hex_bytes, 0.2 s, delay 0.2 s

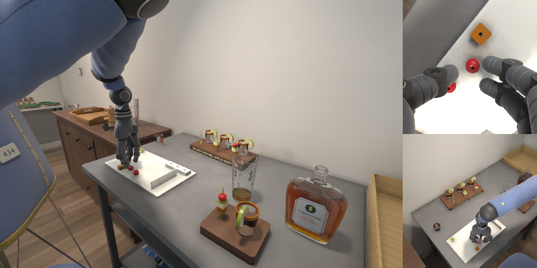R -291 344 678, 0 100 0, 5 0 100, 26, tips 0 -25 177, 15 24 178, -15 23 178. Base. Camera 401, 0 32 95, 100 -1 0

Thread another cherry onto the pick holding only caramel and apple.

7FE7FC85A7F5807802D35800800800800800800800800800800800800
